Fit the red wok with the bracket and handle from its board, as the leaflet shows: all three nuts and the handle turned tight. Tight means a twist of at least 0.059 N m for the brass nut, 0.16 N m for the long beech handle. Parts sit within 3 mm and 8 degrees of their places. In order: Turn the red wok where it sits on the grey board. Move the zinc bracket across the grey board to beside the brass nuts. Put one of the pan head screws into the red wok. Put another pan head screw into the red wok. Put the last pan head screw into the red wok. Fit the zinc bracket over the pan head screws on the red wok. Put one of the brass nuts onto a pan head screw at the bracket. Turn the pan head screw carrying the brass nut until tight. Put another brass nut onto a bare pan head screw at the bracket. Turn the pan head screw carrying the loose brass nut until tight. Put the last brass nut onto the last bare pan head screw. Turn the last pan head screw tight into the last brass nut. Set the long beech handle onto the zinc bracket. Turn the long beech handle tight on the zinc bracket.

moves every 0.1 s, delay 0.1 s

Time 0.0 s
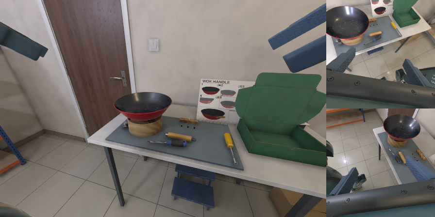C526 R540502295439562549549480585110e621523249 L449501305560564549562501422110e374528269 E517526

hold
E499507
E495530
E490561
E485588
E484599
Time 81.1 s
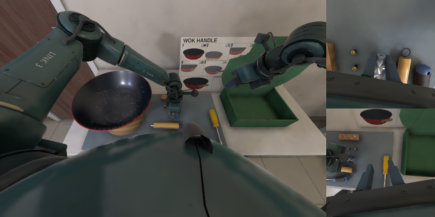C555 R565581330490591541597500525034e625521256 L521634334520598497481500402020e450536326 E512555

hold
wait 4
L500499500
hold
hold
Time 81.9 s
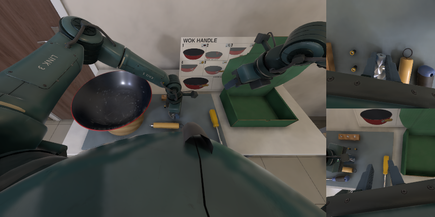C555 R565581330490591541597500525034e625521256 L521635334520598497481501402020e450538326 E512555

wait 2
L501501500
L501502500
L500503499
L500503500
L500503500
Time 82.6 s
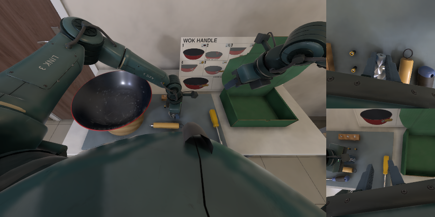C555 R565581330490591541597500525034e625521256 L521636334520598497481501402020e450539326 E512555

L500503500
L500503499
L500502499
L500501500
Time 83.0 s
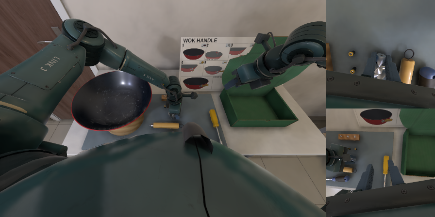C555 R565581330490591541597500525034e625521256 L521637334520598497481501402020e451539326 E512555

L500500500
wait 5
L500500499500500500513
hold
hold
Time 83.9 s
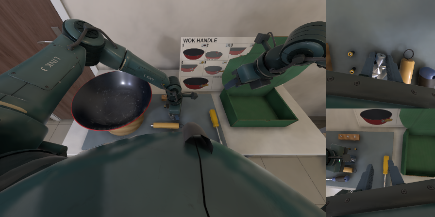C555 R565581330490591541597500525034e625521256 L521637334520598497481501402030e451539326 E512555

hold
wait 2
L498494501
L497487501
L495479503499497500500
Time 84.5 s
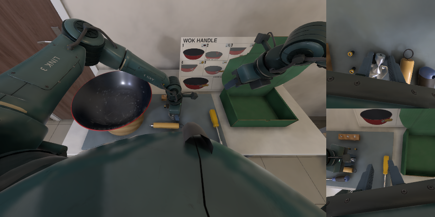C555 R565581330490591541597500525034e625521256 L521636334520598497481501402033e450539326 E512555

L492475506499493501495
L489478514498484503500
L487483520497475504491
L487490524496470505500
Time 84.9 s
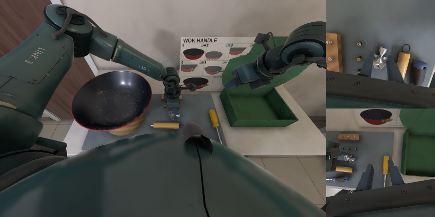C555 R565581330490591541597500525034e625521257 L518627337519598497493499400028e446532327 E512555

L487496525497470506496
L487499526498470506500
L487500525498470506496e507498500
L488500525498470505500e504502500
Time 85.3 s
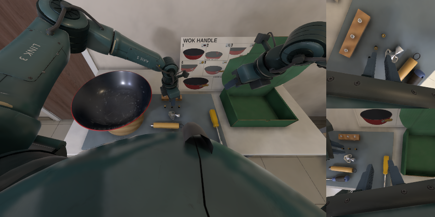C555 R565581330490591541597500525034e625521256 L512624347512599500538495407020e446530326 E512555

L488500525498470505500e502510501
L487502524498470505500
L487502523499471505500
L490501518499476504500
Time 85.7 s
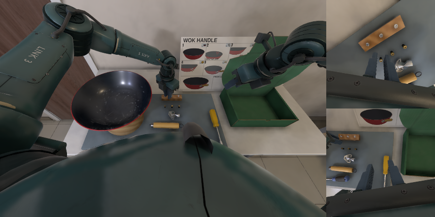C555 R565581330490591541597500525034e625521256 L506623358505600500575497434016e447533326 E512555

L493500514499482503500
L496500507500491501500
L499501502
hold
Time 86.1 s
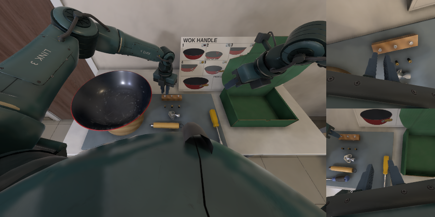C555 R565581330490591541597500525034e625521256 L503624364501600499590499456016e449534326 E512555

hold
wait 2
L500506501500500501500
L500512503
L500515503
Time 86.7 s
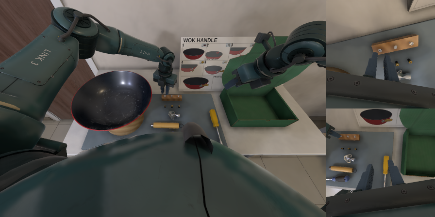C555 R565581330490591541597500525034e625521257 L503625364500600500590500456016e450535327 E512555

L499512502
L499510501
L500508500
hold
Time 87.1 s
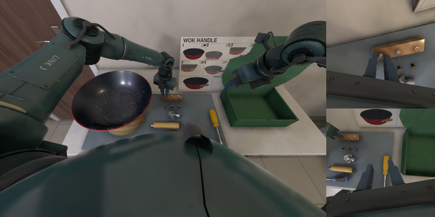C555 R565581330490591541597500525034e625521256 L503630365500600500590500456016e451539326 E512555

hold
hold
L500500500500500500484
hold
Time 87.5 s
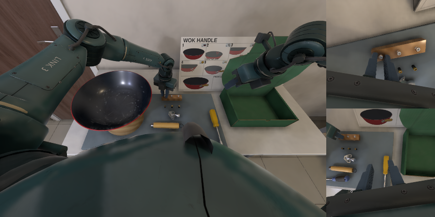C555 R565581330490591541597500525034e625521256 L503631365500600500590500456016e451539326 E512555

hold
hold
hold
hold
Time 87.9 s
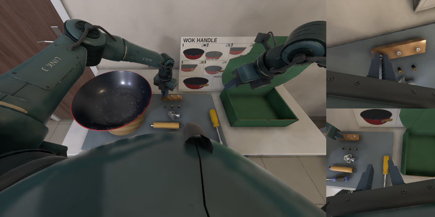C555 R565581330490591541597500525034e625521256 L503631365500600500590500456007e452539326 E512555

L500497500
L500492501
L500481501
L500470499500501499500
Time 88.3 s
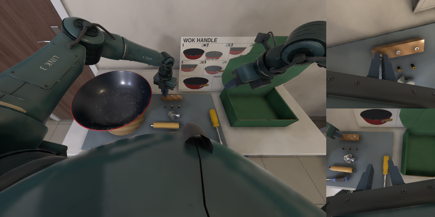C555 R565581330490591541597500525034e625521256 L503629365500600500590500456007e451538326 E512555

L497461494498507494500
L494456488497514487500
L491453484497519481500
L490452481497522478500e441486488
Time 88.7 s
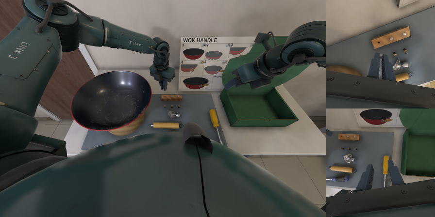C555 R565581330490591541597500525034e625521256 L501612362513599497582488444007e441529326 E512555

L489454479498523477500
L488456477499523476500
L484462474499523476500
L479468471499523476500
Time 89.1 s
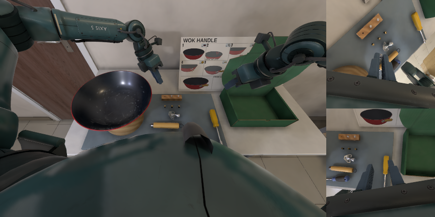C555 R565581330490591541597500525034e625521256 L496592352542590486550464422007e416526320 E512555

L474477468499523477500
L469489465500524478500
L465504462501524479500
L463516461501524480500e471519473
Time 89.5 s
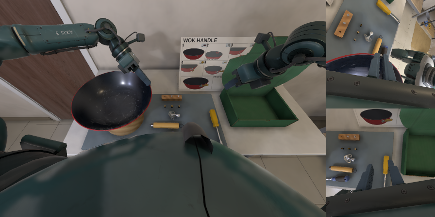C555 R565581330490591541597500525034e625521256 L484585338561572468506455411007e396534310 E512555

L463525461501523482500
L466529463502521484500
L473527470503517487500
L480520479502512490500
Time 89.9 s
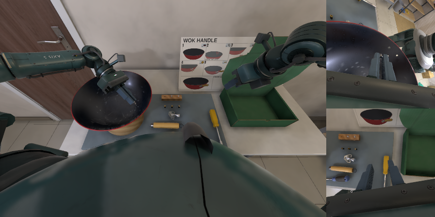C555 R565581330490591541597500525034e625521256 L469595322564557449467460414007e386542299 E512555

L489510489501506495500
hold
hold
hold
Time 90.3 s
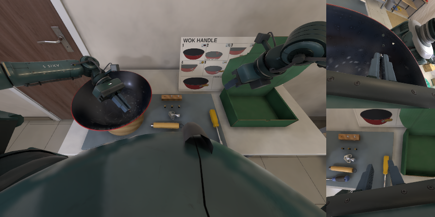C555 R565581330490591541597500525034e625521256 L465599318564553445458464417007e384544296 E512555

hold
hold
L501501501
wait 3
L504500496
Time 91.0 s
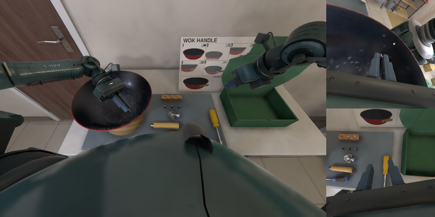C555 R565581330490591541597500525034e625521256 L465599318564554445458464417007e384545296 E512555

L508500492
L510500490500499500500
L510500491
L506500495
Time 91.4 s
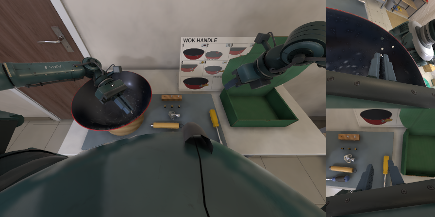C555 R565581330490591541597500525034e625521256 L468599315564554445458464416007e384545296 E512555

hold
hold
hold
L502501499
L504502497
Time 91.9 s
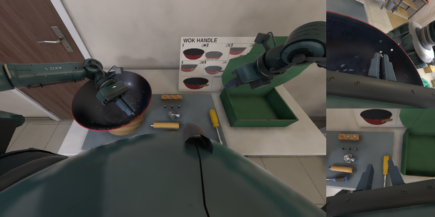C555 R565581330490591541597500525034e625521256 L470600314564554445459464416007e384545296 E512555

L504503497
L503502497
L502502498
L502502498
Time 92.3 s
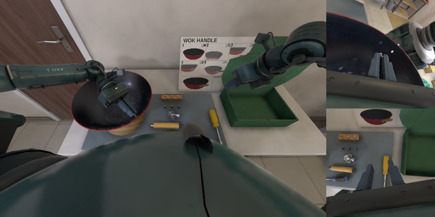C555 R565581330490591541597500525034e625521256 L471601313564554445459464416007e384545296 E512555

hold
L501501499
L502501499
L502502498
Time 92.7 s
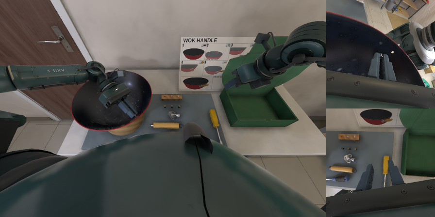C555 R565581330490591541597500525034e625521256 L472601312564554445459464416007e384546296 E512555

L503502497
L503502497
hold
L501501499500500500510
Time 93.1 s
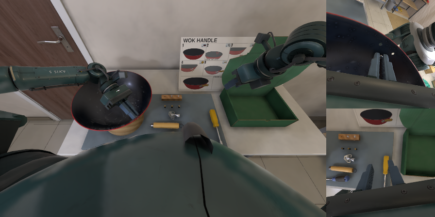C555 R565581330490591541597500525034e625521256 L473602311564554445459464416007e384546297 E512555

L500500500500500499508
L500500500
L500500500500500500500
hold
hold
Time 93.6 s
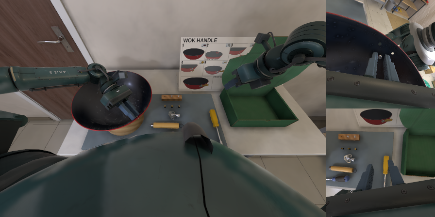C555 R565581330490591541597500525034e625521256 L473602311565553445458464416015e384546297 E512555

hold
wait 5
L496497504
L493492509500499501500
L498483519499496506500
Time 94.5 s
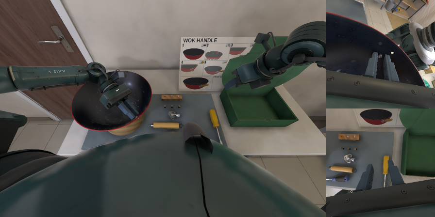C555 R565581330490591541597500525034e625521256 L472601312565553445459464416015e384546296 E512555

L507476528498492512500
L520471535498488517500
L529471539499484520500
L535476540499481522500e530477532
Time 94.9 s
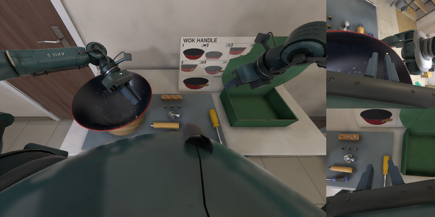C555 R565581330490591541597500525034e625521256 L477590325560564453478456413015e388542301 E512555

L535485539498479523500e536474531
L534499538498477523500
L532513535499476523500
L529527532500475523500
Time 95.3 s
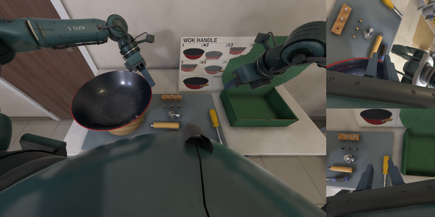C555 R565581330490591541597500525034e625521257 L492586341548582468522454414015e403532314 E512555

L526538529500475523500
L524546527502476523500
L523551526504476523500
L522553525506476522500
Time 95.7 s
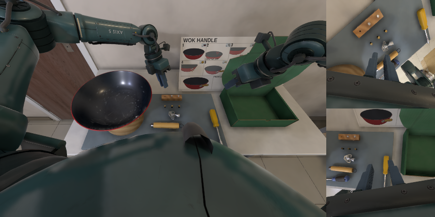C555 R565581330490591541597500525034e625521256 L504602354526595483564470429015e426529324 E512555

L520552523507476520500
L516543519508480516500e556516501
L511531513506486511500e541513498
L505517506504492506500
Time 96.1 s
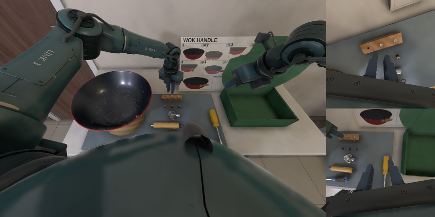C555 R565581330490591541597500525034e625521256 L512621363503600498588496452015e452535326 E512555

hold
hold
hold
hold
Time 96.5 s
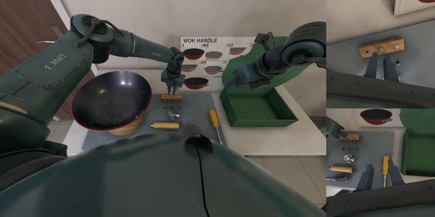C555 R565581330490591541597500525034e625521257 L512624364500600500590501456015e458537326 E512555

hold
hold
L500501500
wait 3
L501506501
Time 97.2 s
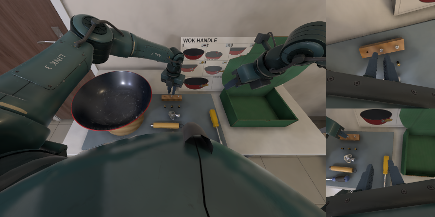C555 R565581330490591541597500525034e625521256 L512624364500600500590500456015e458537326 E512555

L502512502499500500500
L502514502
L501512501500500499500
L501509501
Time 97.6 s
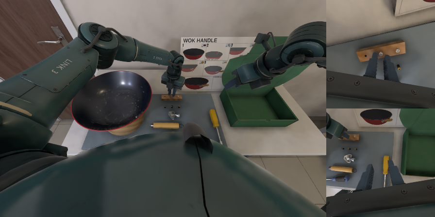C555 R565581330490591541597500525034e625521256 L513629365500600499590500456015e460541325 E512555

L500508501
hold
hold
L500500500500500500485
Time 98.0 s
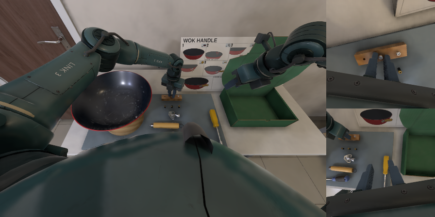C555 R565581330490591541597500525034e625521256 L513632365500600500590499456015e460543325 E512555

hold
hold
hold
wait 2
L500497500
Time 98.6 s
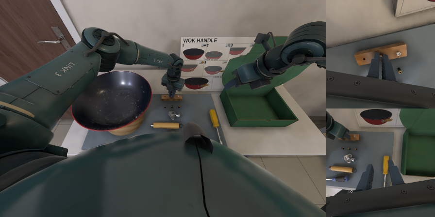C555 R565581330490591541597500525034e625521257 L513632365500600500590499456007e460543325 E512555

L500492500
L499481500
L498472499499502499500
L495465494497507495500
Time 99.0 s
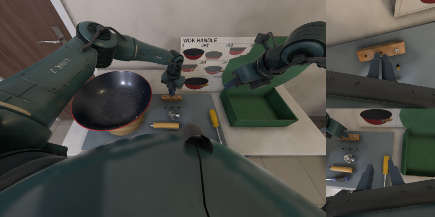C555 R565581330490591541597500525034e625521256 L513626365501600500590499456007e459540325 E512555

L490461487495513490500
L486459481493518484500
L483458476492522480500
L482460474493522478500
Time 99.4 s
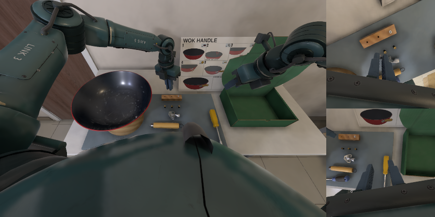C555 R565581330490591541597500525034e625521256 L508609359517598490577480439007e443531326 E512555

L481460473495522477500
L479461471496521476500
L477464469498521476500
L472470466500522476500e449509475
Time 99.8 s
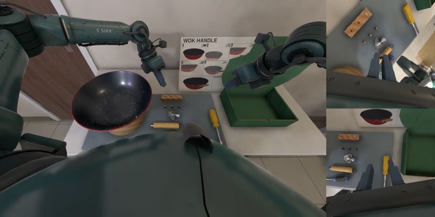C555 R565581330490591541597500525034e625521256 L500592347543587475543456421007e418531321 E512555

L469476463501522476500
L465487461501523477500
L462498460502523478500
L461509459502522479500
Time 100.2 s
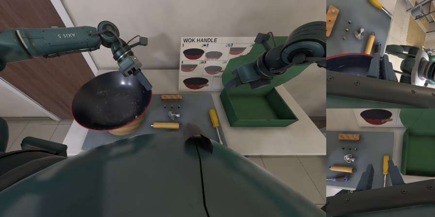C555 R565581330490591541597500525034e625521256 L486584331559570460498451413007e397536310 E512555

L462516458502521481500
L468520460503519483500
L475520464503516485500
L488515476502510491500
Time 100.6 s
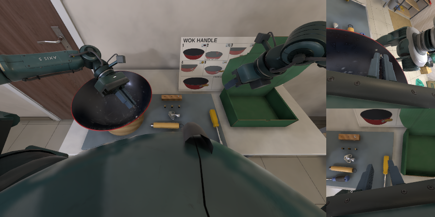C555 R565581330490591541597500525034e625521256 L471591314562556445461461417007e384543296 E512555

L499509488
L503504496500501500500
hold
hold
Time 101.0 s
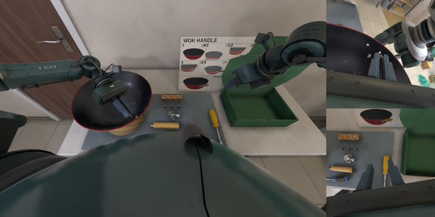C555 R565581330490591541597500525034e625521256 L469594309561553441454464419007e382545293 E512555

L500500500
hold
L502501499
L503503498e502498503
L504503497
L504502498
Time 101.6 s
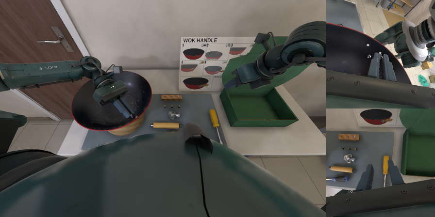C555 R565581330490591541597500525034e625521256 L470595308561553441454464419007e382544294 E512555

L503502498
L502502498
hold
L501501499
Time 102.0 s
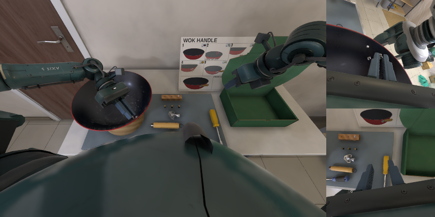C555 R565581330490591541597500525034e625521256 L471596307561553441454464419007e383544295 E512555

L502501499
L502502498
L503502498
L503503498
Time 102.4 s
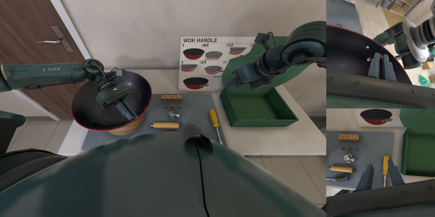C555 R565581330490591541597500525034e625521256 L472596307561553441454464419007e383545295 E512555

L502502498
L501501499500500500510
L500500499500500500507
hold
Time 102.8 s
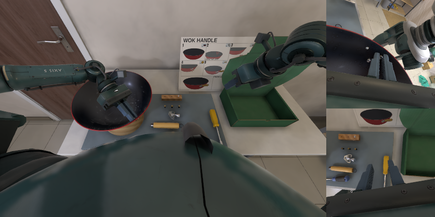C555 R565581330490591541597500525034e625521256 L473597306561553442454464419008e383545295 E512555

hold
L500500500
hold
hold
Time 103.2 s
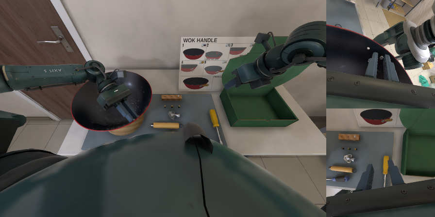C555 R565581330490591541597500525034e625521256 L473597306561553442454464419014e383545295 E512555

hold
L496496504
L493492509500500501500
L498487519499498505500
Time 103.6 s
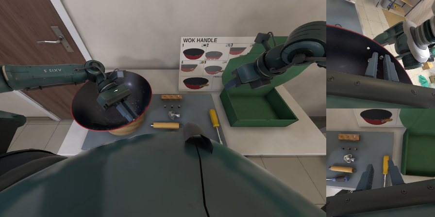C555 R565581330490591541597500525034e625521256 L472597307561553441454464419014e383545295 E512555

L507483528499495511500
L519480536499491517500
L528480539499488522500e530483534
L532483539499486524500e536480536
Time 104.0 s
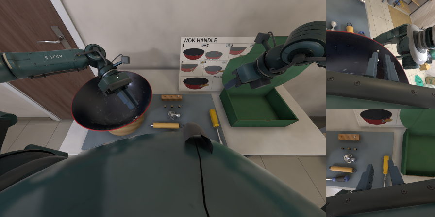C555 R565581330490591541597500525034e625521256 L475590318557561445466457417014e388542301 E512555

Re500500500 L533488538500483524500e539477533
L533497536500481524500
L531506533501480523500
L531517532501479523500
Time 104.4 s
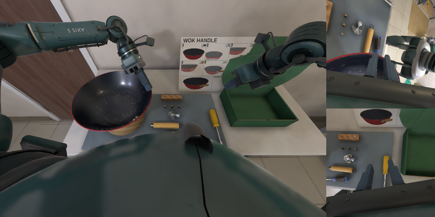C555 R565581330490591541597500525034e625521257 L489584334544579456503450413014e405533315 E512555

L530526530502478522500
L530533529503478521500
L530538528504478520500
L530542526506478518500
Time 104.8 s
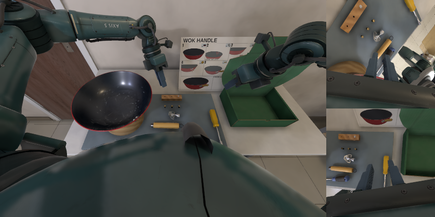C555 R565581330490591541597500525034e625521257 L503594347527591470546460420014e427529324 E512555

L530545525508477516500
L529547524510476515500
L527545522512477514500
L522537517511481511500
